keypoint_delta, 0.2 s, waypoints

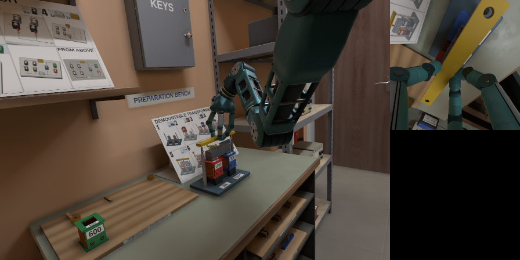R 75 196 801, -17 98 -6, 72 8 -68, 13, tips 0 -32 151, 5 3 152, -5 3 152. Base. Camera 1203, -2 20 98, 99 11 0

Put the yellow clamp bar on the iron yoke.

R499504501490499510509501490t500524490i470482474m529484475 B500500500
